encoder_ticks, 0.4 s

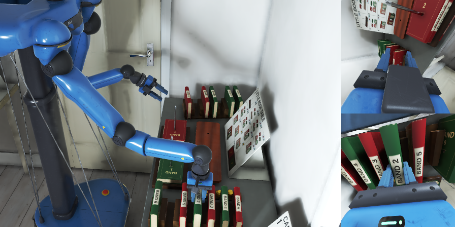R joints 18 41 57 0 -97 -107, 639 -394 136, 0 0 -100, -100 1 0, 30. L joints 4 -29 139 4 -56 -94, 431 228 217, 81 0 -58, -58 0 -81, 43. Torso joints 681. Base. Camera 598 -1377 1209, -6 82 -57, 100 9 2
2249,2512,2695,2047,941,827,30,2095,1723,3634,2091,1407,973,43,681,0,0,2048

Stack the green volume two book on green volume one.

2266,2436,2994,2088,827,823,0,2096,1722,3634,2093,1408,971,43,681,0,0,2048
